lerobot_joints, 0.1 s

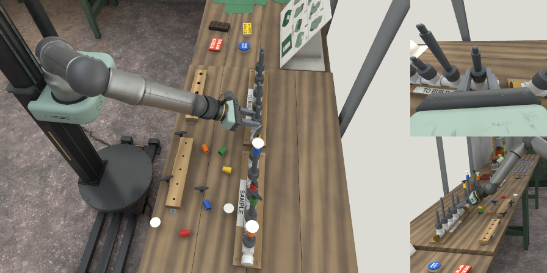R joints 46 64 47 106 -8 -32 -43, 725 -49 92, 89 16 -43, 18 -98 0, 33. Torso joints 536. Camera 700 -746 959, -13 57 -81, 99 15 -5
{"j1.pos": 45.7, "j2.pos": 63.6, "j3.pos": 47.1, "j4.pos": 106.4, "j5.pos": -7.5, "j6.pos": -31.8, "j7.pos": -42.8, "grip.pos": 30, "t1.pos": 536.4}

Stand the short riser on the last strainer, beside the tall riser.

{"j1.pos": 44.0, "j2.pos": 63.2, "j3.pos": 45.9, "j4.pos": 107.1, "j5.pos": -4.3, "j6.pos": -35.6, "j7.pos": -42.8, "grip.pos": 21, "t1.pos": 536.5}
